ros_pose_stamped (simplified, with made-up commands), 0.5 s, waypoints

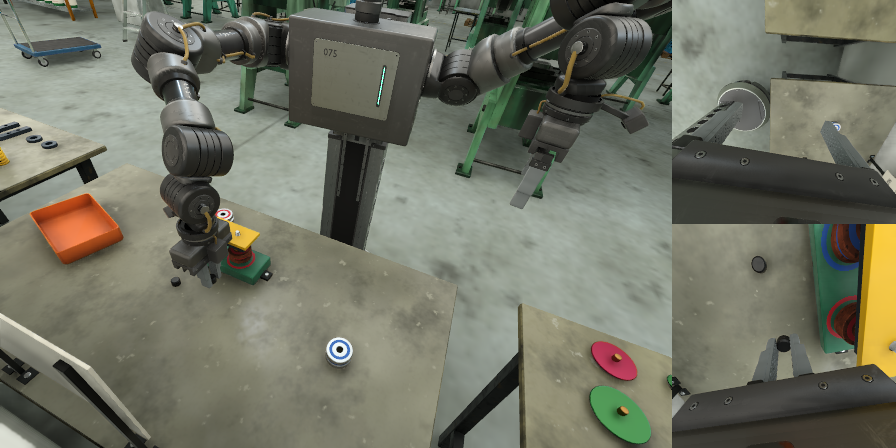R 626 -138 68, -1 1 -100, -99 11 1, 18. L 440 390 338, 0 0 -100, 96 -28 0, 110. Base. Camera 984 186 612, -74 -16 -65, -29 95 10
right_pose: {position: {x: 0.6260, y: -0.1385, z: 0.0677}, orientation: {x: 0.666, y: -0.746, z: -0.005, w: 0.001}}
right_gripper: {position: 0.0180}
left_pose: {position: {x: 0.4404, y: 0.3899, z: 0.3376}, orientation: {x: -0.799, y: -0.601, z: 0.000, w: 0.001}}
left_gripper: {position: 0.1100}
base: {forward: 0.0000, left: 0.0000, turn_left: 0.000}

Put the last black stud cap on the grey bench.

right_pose: {position: {x: 0.6368, y: -0.1394, z: 0.0137}, orientation: {x: 0.667, y: -0.745, z: 0.000, w: 0.000}}
right_gripper: {position: 0.0000}
left_pose: {position: {x: 0.4407, y: 0.3906, z: 0.3378}, orientation: {x: -0.799, y: -0.601, z: 0.001, w: 0.000}}
